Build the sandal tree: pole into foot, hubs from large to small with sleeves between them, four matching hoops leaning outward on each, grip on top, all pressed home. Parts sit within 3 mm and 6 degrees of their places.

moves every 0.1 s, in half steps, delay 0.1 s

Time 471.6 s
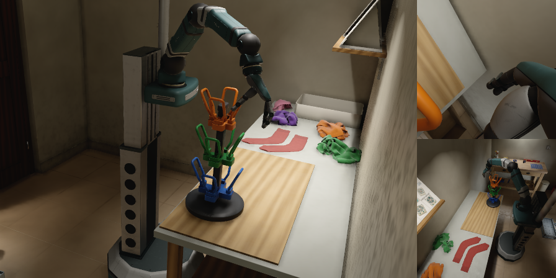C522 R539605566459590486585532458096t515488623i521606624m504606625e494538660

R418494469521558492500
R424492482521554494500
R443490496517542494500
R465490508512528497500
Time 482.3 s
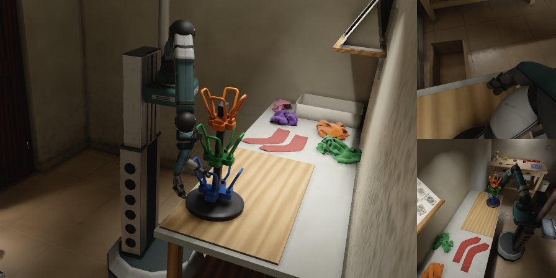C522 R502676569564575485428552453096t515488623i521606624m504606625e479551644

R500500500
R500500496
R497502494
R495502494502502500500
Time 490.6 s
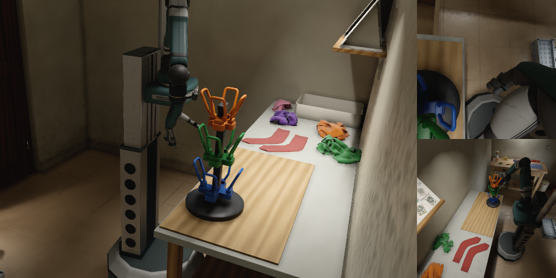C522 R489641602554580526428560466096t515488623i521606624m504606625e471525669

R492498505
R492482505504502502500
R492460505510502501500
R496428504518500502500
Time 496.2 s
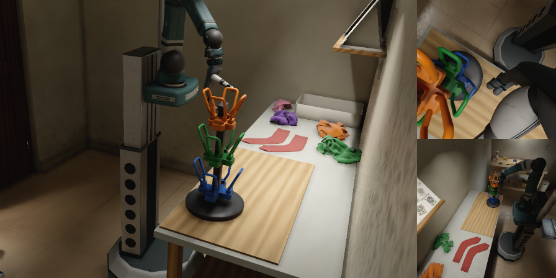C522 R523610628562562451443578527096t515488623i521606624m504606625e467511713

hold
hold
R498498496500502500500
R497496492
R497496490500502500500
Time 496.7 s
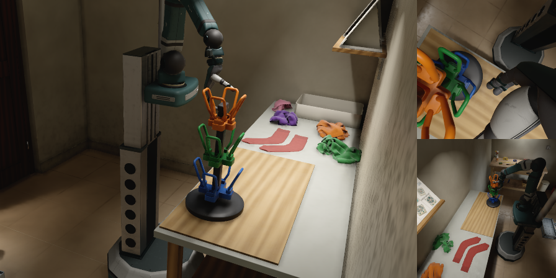C522 R523609627561562451443578527096t515488623i521606624m504606625e467511712

R497498490
R495496490500502500500
R495496490
R497496490500502500500
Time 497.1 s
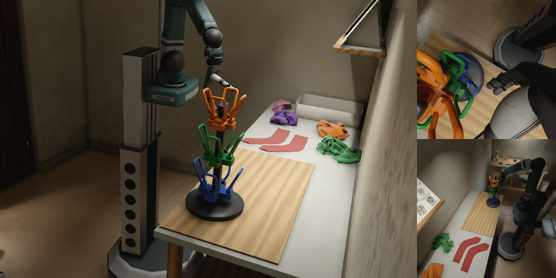C522 R522608625561562450444578528096t515488623i521606624m504606625e467511712

R497496490500504500500
R495496490
R495498492
R497498492500502500500
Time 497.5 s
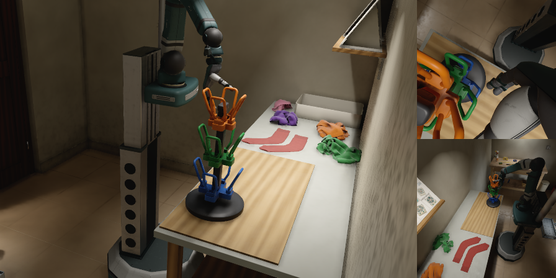C522 R521608623560562449444578529096t515488623i521606624m504606625e468511711

R497498494
hold
hold
hold
R500500498
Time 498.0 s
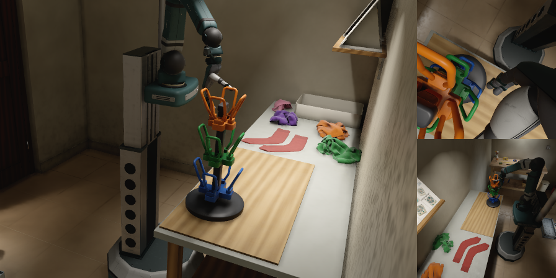C522 R521607622559562449444578530096t515488623i521606624m504606625e468511711

R500498496
R500498496
hold
R500502502
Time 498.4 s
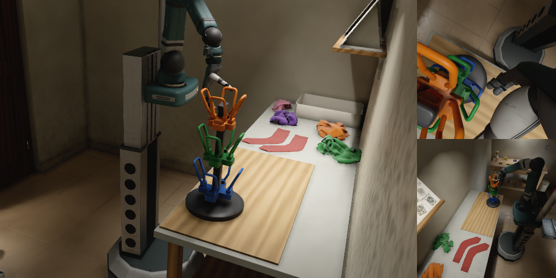C522 R521607622559562449444578530096t515488623i521606624m504606625e468511710

R503502506
R503502508
R503502506500498500500
R503502506
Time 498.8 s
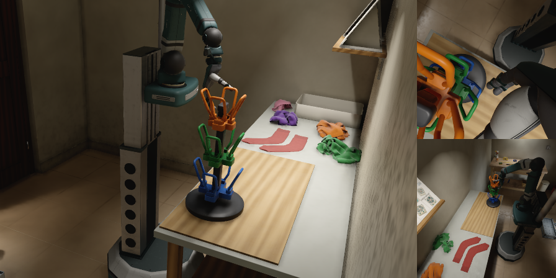C522 R521608623560562449444578529096t515488623i521606624m504606625e468511711

R503502506500498500500
R503502508
R503504508500498500500
R503504506
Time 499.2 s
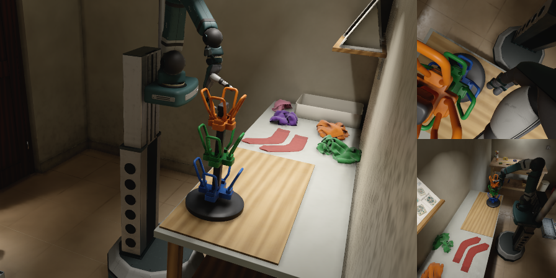C522 R522608624560562450444578528096t515488623i521606624m504606625e467511711

R503502506
R503502508500498500500
R503502510
R503502508500498500500
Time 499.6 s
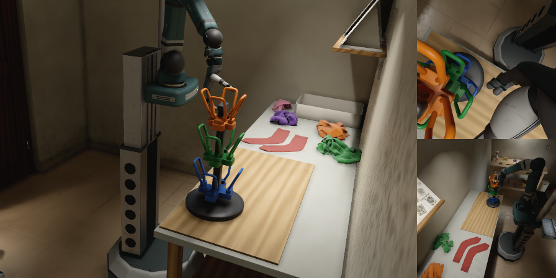C522 R523609626561562450444578528096t515488623i521606624m504606625e467511712

hold
hold
hold
R498488502498494500500
R494474505496486502500
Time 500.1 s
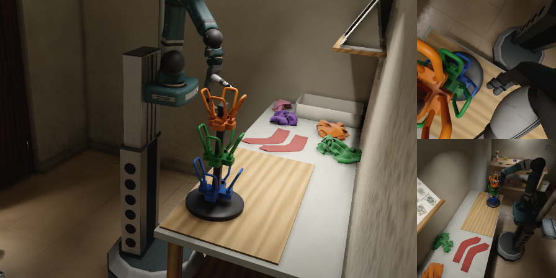C522 R523609626561562451443578527096t515488623i521606624m504606625e466511713

R481458496495480507500
R470446481493474509500
R457444460495472513500
R448448447498474514500
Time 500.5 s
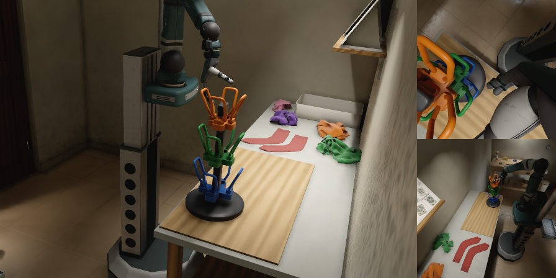C522 R518599625566563459436575513096t515488623i521606624m504606625e464511717

R450456443497478512500
R458462448495482509500
R476470460497486506500
R491478473496490504500
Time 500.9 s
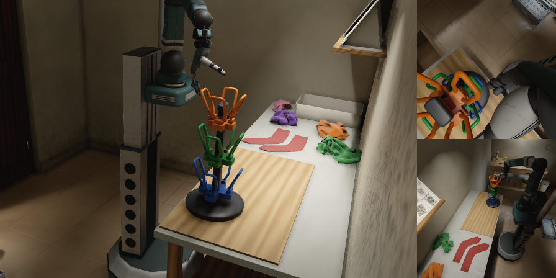C522 R509590614566568468428570501096t515488623i521606624m504606625e466511713

R498488484
R500496496498498500500
hold
R500500500500500500500
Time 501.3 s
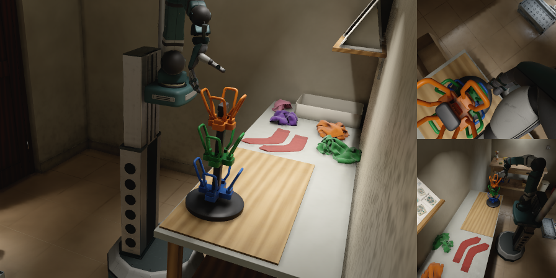C522 R509587611566568470428569497096t515488623i521606624m504606625e466511712

hold
R504500498
R508496497500498500500
R512496497
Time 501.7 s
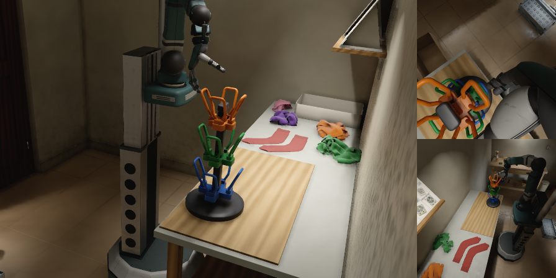C522 R509587611566569470428569497096t515488623i521606624m504606625e466511712

R512496497500498500500
R510496497500498500500
R510496497500498500500
R510496497500498500500
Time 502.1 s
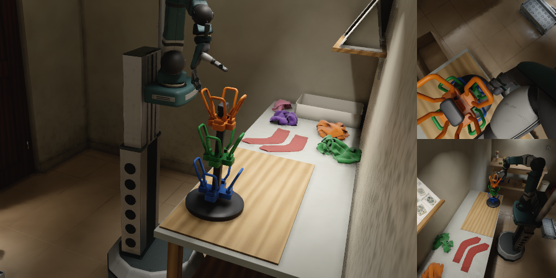C522 R511586610567569471428569496096t515488623i521606624m504606625e467511711

R512496497500498500500
R510498497
R508498497500498500500
R508498497
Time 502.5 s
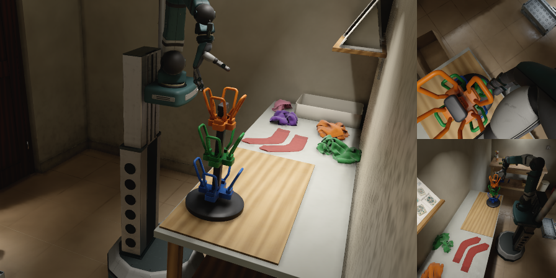C522 R513586609567569472428569495096t515488623i521606624m504606625e467511709

R508498497
hold
hold
hold
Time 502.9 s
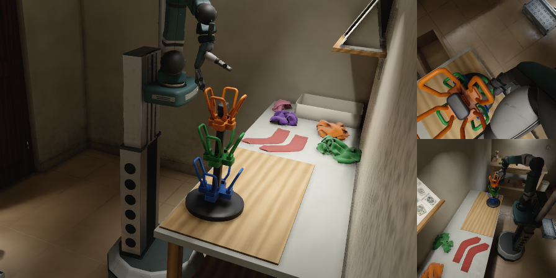C522 R515585609567569473428569494096t515488623i521606624m504606625e468511709

R500498500
R502498500
hold
hold
R496502500
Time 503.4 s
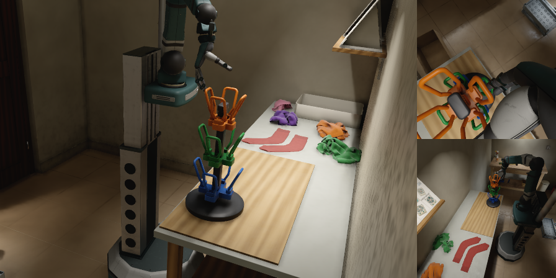C522 R515585609568569473428569494096t515488623i521606624m504606625e468511709

R494502503
R492502503
R492502503500502500500
R494502503
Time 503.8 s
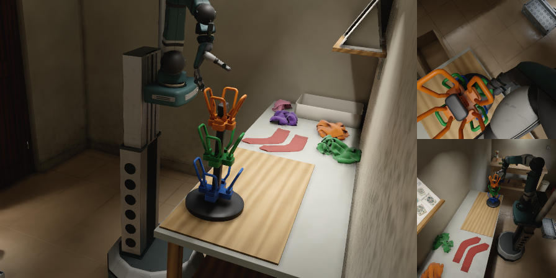C522 R513586610567569472428569495096t515488623i521606624m504606625e467511710

R494502503
R492504501500502500500
R492504501
R492502503
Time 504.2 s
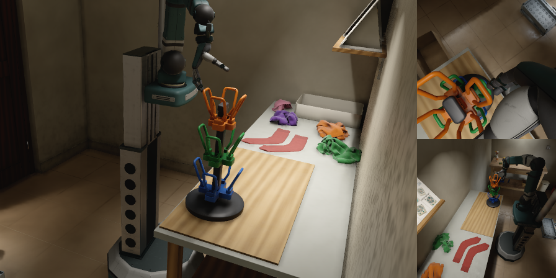C522 R512586610567569471428569496096t515488623i521606624m504606625e467511710

R492502503
R490502503500502500500
R490504503
R494502503500502500500
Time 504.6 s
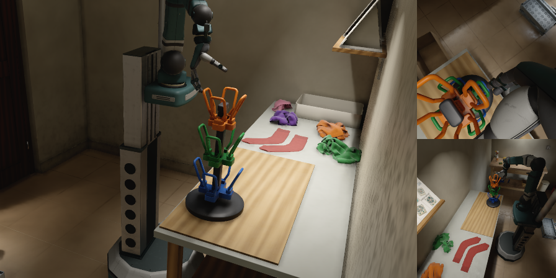C522 R510587611567569471428569496096t515488623i521606624m504606625e466511711

hold
R498500500
hold
R498498500
R490488505502502502500
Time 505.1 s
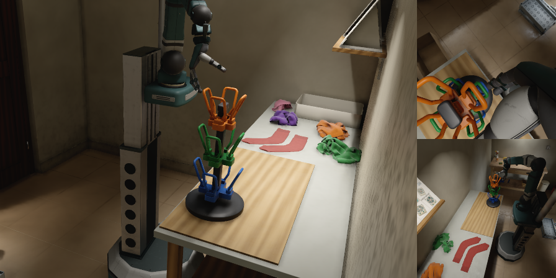C522 R509587611567569470428569497096t515488623i521606624m504606625e466511712

R479472512504504502500
R470446517508506503500
R464424520513508505500
R462412520515508504500
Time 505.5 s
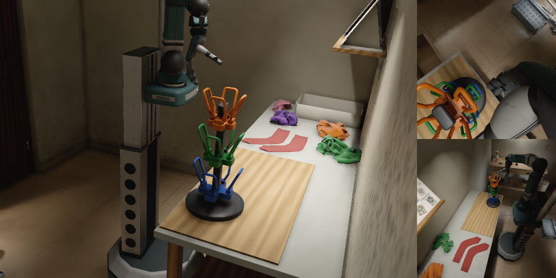C522 R503576614564572472426567504096t515488623i521606624m504606625e465511716

R460410522515508504500
R458410525515510504500
R456412525515510504500
R458416525515510504500
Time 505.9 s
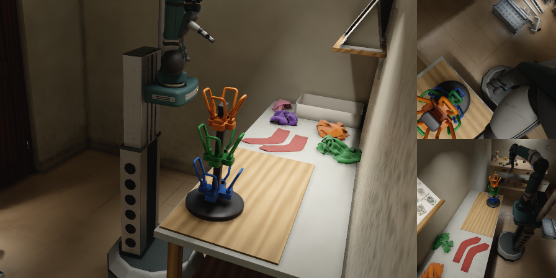C522 R494557620560576475425564516096t515488623i521606624m504606625e464511718

R462420522514510502500
R472436517510508503500
R481456510508504501500
R490478505
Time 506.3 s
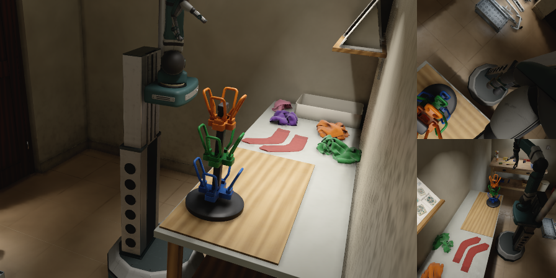C522 R487543624557579478425561526096t515488623i521606624m504606625e465511715

hold
hold
hold
hold
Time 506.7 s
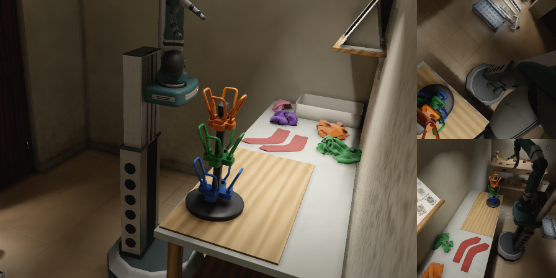C522 R487542624557579478425561526096t515488623i521606624m504606625e465511715

hold
hold
hold
hold
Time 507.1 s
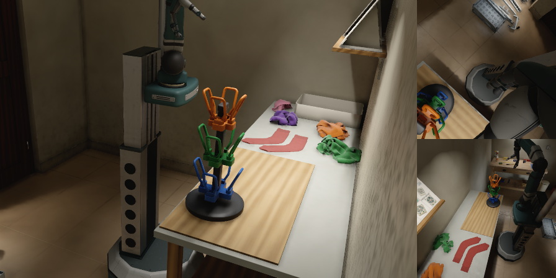C522 R487542624557579478425561526096t515488623i521606624m504606625e465511715

done
